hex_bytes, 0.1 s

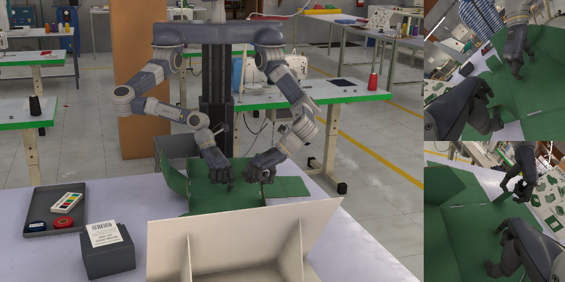R 33 719 1423, 0 100 -1, 61 -1 -79, 42, tips 10 8 119, 15 88 121, 7 43 74, -10 40 66, -21 39 60. L 147 668 1319, -15 99 -4, 96 15 23, 16, tips 17 -25 107, 17 -68 108, 6 -44 74, -10 -41 66, -21 -39 59. Base. Camera 732, 0 36 93, 100 0 0

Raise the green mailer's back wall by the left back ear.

8008008008008008008BC80C8028018008008008008008008008008008008008007D781F80A7D576C84DE0C8007F980D80080880D800800800800800800800800800800800800
